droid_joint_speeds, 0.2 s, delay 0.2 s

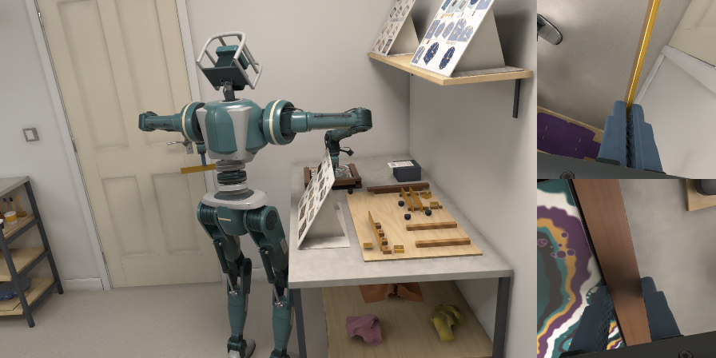R joints 83 60 -109 107 -98 66 114, 404 -280 61, -4 5 -100, -91 -42 1, 29. L joints 80 89 -98 109 -97 73 -32, 349 454 113, 0 0 -100, 80 60 0, 4. Torso joints 465. Base. Camera -1430 -998 770, 81 48 -33, 47 -87 -11

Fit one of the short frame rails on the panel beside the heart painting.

[-0.04, 0.04, 0.01, -0.01, -0.01, -0.10, -0.05, 0.83, 0.00, 0.00, 0.00, 0.00, 0.00, 0.00, 0.00, 1.00, 0.000, 0.000, 0.000, 0.00]
